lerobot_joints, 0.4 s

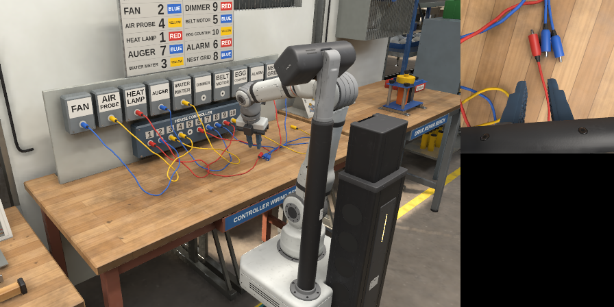R joints 4 -15 125 -19 64 72, 379 -85 78, 11 -29 -95, -93 -36 0, 25. Torso joints 213. Base. Camera -616 932 661, 68 -61 -40, -67 -75 1
{"j1.pos": 3.8, "j2.pos": -14.9, "j3.pos": 124.6, "j4.pos": -18.6, "j5.pos": 63.6, "j6.pos": 72.2, "grip.pos": 22, "t1.pos": 212.8, "forward.pos": 0.0, "left.pos": 0.0, "turn_left.pos": 0.0}

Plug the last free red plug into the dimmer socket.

{"j1.pos": 0.9, "j2.pos": -14.7, "j3.pos": 128.1, "j4.pos": -25.1, "j5.pos": 60.2, "j6.pos": 79.1, "grip.pos": 22, "t1.pos": 212.8, "forward.pos": 0.0, "left.pos": 0.0, "turn_left.pos": 0.0}
